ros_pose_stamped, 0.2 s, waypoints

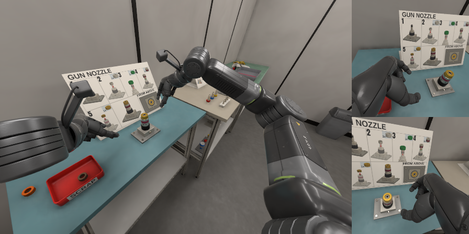R 568 -227 187, 7 38 -92, 98 -19 0, 33, tips 15 14 124, 15 79 125, 6 44 74, -10 40 66, -22 39 59. L 497 -12 158, 30 -60 -74, -89 -45 0, 35, tips 15 -12 124, 15 -81 126, 7 -43 74, -10 -40 66, -22 -40 59. Base. Camera 152 -47 435, 68 -44 -59, -49 -87 8
right_pose: {position: {x: 0.5684, y: -0.2272, z: 0.1870}, orientation: {x: -0.755, y: -0.626, z: -0.150, w: 0.126}}
right_gripper: {position: 0.0328}
right_thumb: {thumb_x: 0.0145, thumb_y: 0.0138, thumb_z: 0.1243}
right_index: {index_x: 0.0148, index_y: 0.0793, index_z: 0.1255}
right_middle: {middle_x: 0.0062, middle_y: 0.0438, middle_z: 0.0739}
right_ring: {ring_x: -0.0096, ring_y: 0.0400, ring_z: 0.0655}
right_little: {little_x: -0.0217, little_y: 0.0388, little_z: 0.0593}
left_pose: {position: {x: 0.4966, y: -0.0124, z: 0.1576}, orientation: {x: 0.795, y: -0.490, z: 0.305, w: 0.187}}
left_gripper: {position: 0.0354}
left_thumb: {thumb_x: 0.0153, thumb_y: -0.0117, thumb_z: 0.1242}
left_index: {index_x: 0.0152, index_y: -0.0810, index_z: 0.1256}
left_middle: {middle_x: 0.0066, middle_y: -0.0432, middle_z: 0.0743}
left_ring: {ring_x: -0.0097, ring_y: -0.0403, ring_z: 0.0658}
left_little: {little_x: -0.0217, little_y: -0.0396, little_z: 0.0591}
base: {forward: 0.0000, left: 0.0000, turn_left: 0.000}

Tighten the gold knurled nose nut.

right_pose: {position: {x: 0.5602, y: -0.2575, z: 0.1924}, orientation: {x: -0.747, y: -0.618, z: -0.187, w: 0.159}}
right_gripper: {position: 0.0330}
right_thumb: {thumb_x: 0.0145, thumb_y: 0.0131, thumb_z: 0.1242}
right_index: {index_x: 0.0156, index_y: 0.0799, index_z: 0.1256}
right_middle: {middle_x: 0.0062, middle_y: 0.0440, middle_z: 0.0736}
right_ring: {ring_x: -0.0097, ring_y: 0.0400, ring_z: 0.0653}
right_little: {little_x: -0.0215, little_y: 0.0388, little_z: 0.0594}
left_pose: {position: {x: 0.4968, y: -0.0122, z: 0.1572}, orientation: {x: 0.795, y: -0.489, z: 0.305, w: 0.188}}
left_gripper: {position: 0.0356}
left_thumb: {thumb_x: 0.0154, thumb_y: -0.0113, thumb_z: 0.1242}
left_index: {index_x: 0.0153, index_y: -0.0808, index_z: 0.1256}
left_middle: {middle_x: 0.0066, middle_y: -0.0436, middle_z: 0.0738}
left_ring: {ring_x: -0.0097, ring_y: -0.0403, ring_z: 0.0651}
left_little: {little_x: -0.0216, little_y: -0.0396, little_z: 0.0591}
